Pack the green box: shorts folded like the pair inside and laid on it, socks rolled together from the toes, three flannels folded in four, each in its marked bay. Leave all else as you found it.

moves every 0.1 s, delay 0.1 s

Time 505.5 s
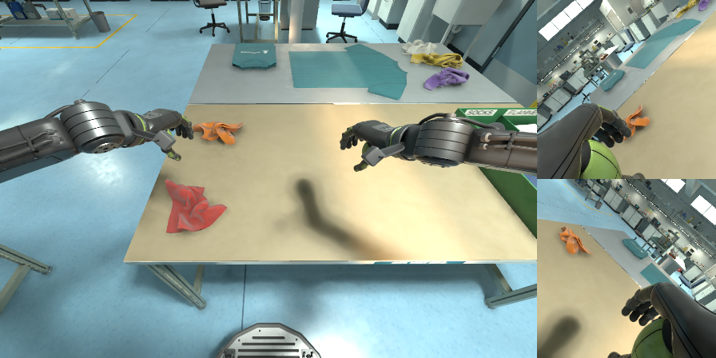C550 R553598351492596525469474591050t515514624i521579625m504579626r488580622l472582609e626538274 L447593356507596526473527408050t515486625i521421625m504421625r487421622l472418609e378552275 E500550

B459536498
B466530499
B475522499
B486512500
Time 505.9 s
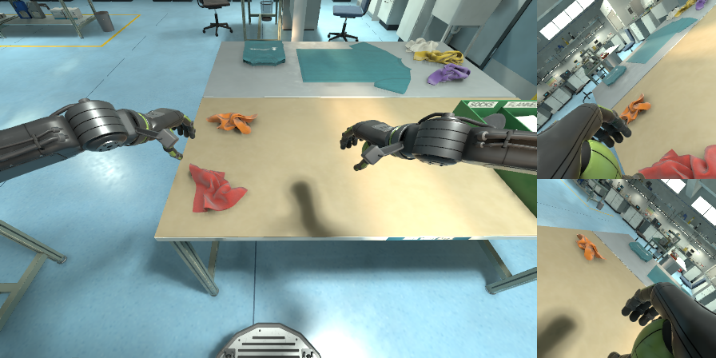C550 R554598353492597525469474591050t515514624i521579625m504579626r488580622l472582609e626539275 L448593358508596526473527408050t515486625i521421625m504421625r487421622l472418609e379553277 E500550

hold
hold
hold
hold
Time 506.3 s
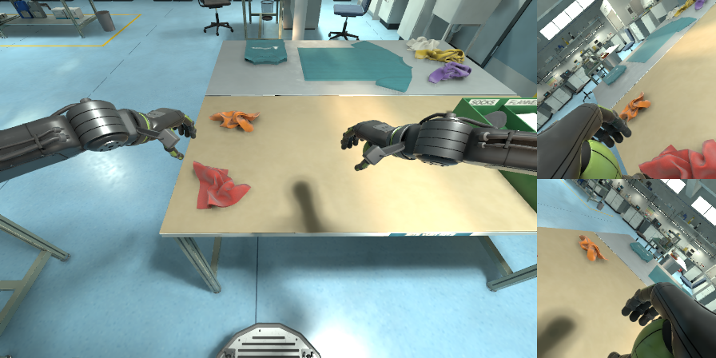C550 R554598352492597525469474592050t515514624i521579625m504579626r488580622l472582609e624539272 L449593357507596525473526408050t515486625i521421625m504421625r487421622l472418609e377553275 E500550

hold
hold
hold
hold
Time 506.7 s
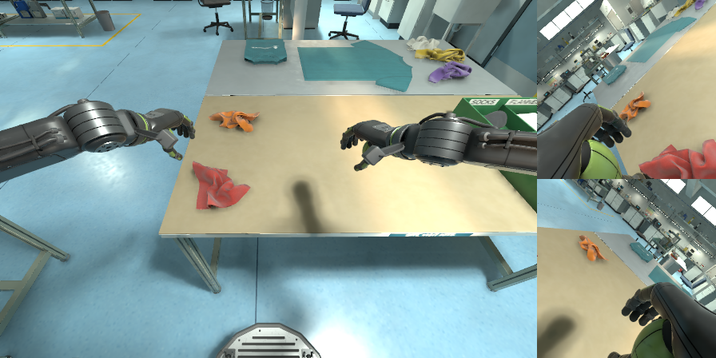C550 R553598352492597525469474591050t515514624i521579625m504579626r488580622l472582609e624539272 L448593357507596526473527408050t515486625i521421625m504421625r487421622l472418609e377553274 E500550

hold
hold
R486505501499497499500t500503500i500498500m500499500r500498500l500498500 L499506499499501500500t500496500i500501500m500501500r500502500l500502500
R471512504498495499500t501510499i500495500m500497499r500496500l500496500 L497514499498502501500t501490499i500505500m500502500r500504500l500504500
